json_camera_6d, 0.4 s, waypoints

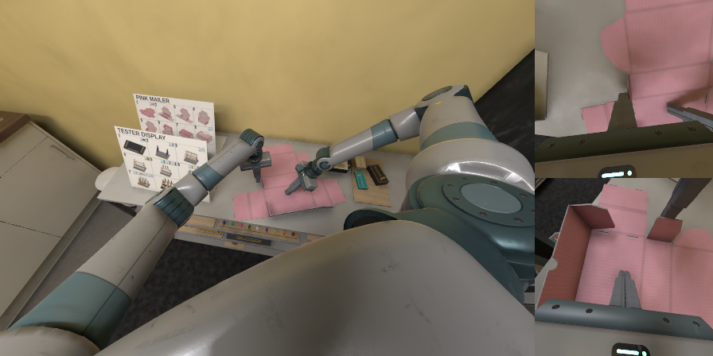R 102 68 865, -47 54 70, -18 -83 52, 0. L -45 6 853, 4 53 85, 98 -18 7, 0. Base. Head -26 57. Camera 1655, 0 -54 -84
{"right": {"position": [0.102, 0.068, 0.865], "rotation": [-0.866, -0.115, -0.487, -0.184, -0.832, 0.524], "gripper": 0.000}, "left": {"position": [-0.045, 0.006, 0.853], "rotation": [-0.186, -0.827, 0.530, 0.982, -0.178, 0.066], "gripper": 0.000}, "base": [0.000, 0.000, 0.000], "head": [-0.451, 1.001]}

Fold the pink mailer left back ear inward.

{"right": {"position": [0.103, 0.076, 0.874], "rotation": [-0.872, -0.111, -0.477, -0.184, -0.829, 0.529], "gripper": 0.005}, "left": {"position": [-0.006, 0.004, 0.871], "rotation": [-0.184, -0.828, 0.529, 0.938, -0.309, -0.157], "gripper": 0.000}, "base": [0.000, 0.000, 0.000], "head": [-0.451, 1.001]}
